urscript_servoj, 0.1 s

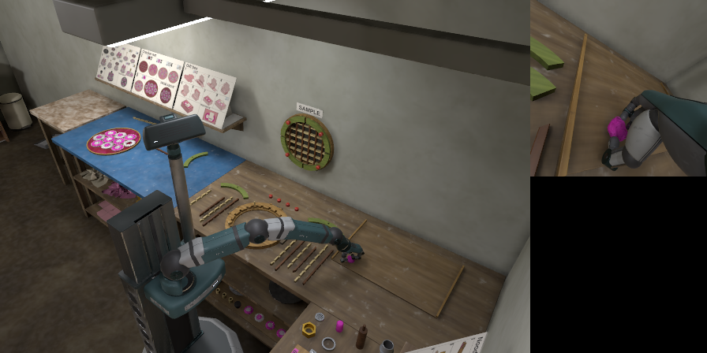R joints -53 67 47 28 0, 518 630 11, 0 0 -100, 61 79 0, 21, tips 16 21 106, 17 71 107, 6 44 71. Torso joints 514. Base. Camera 964 -569 1393, -50 63 -59, 79 62 -1
servoj([-0.9228, 1.1748, 0.8280, 0.4941, 0.0054])
rq_move(199)
set_thumb([0.016, 0.021, 0.106])
set_index([0.017, 0.071, 0.107])
set_middle([0.006, 0.044, 0.071])
set_torso([0.514])
set_base([0.000, 0.000, 0.0000])

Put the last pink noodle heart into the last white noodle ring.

servoj([-0.9297, 1.1048, 0.9003, 0.4927, 0.0038])
rq_move(240)
set_thumb([0.017, 0.027, 0.105])
set_index([0.018, 0.066, 0.106])
set_middle([0.007, 0.044, 0.068])
set_base([0.000, 0.000, -0.0001])
